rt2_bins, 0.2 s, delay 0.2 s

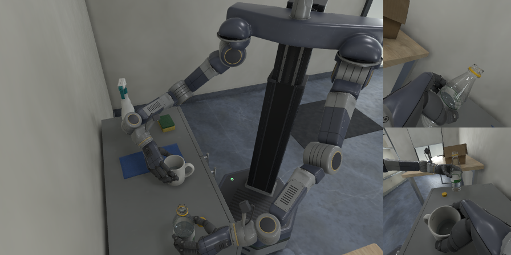R 463 -269 65, -37 59 -72, 85 53 0, 76, tips 15 5 125, 21 100 126, 4 93 125, -12 94 122, -27 93 108. L 682 -104 102, -13 -95 -29, -99 14 0, 56, tips 16 -9 125, 21 -80 125, 4 -80 125, -13 -79 121, -27 -78 109. Camera 1010 103 811, -68 -37 -64, -47 88 -1

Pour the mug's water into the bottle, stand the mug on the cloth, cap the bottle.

0 127 129 128 128 128 128 91 128 128 128 128 128 128 128 128 128 128 128 128 128 128 128 127 129 129 128 128 128 146 128 128 128 128 128 128 128 128 128 128 128 128 128 128 128
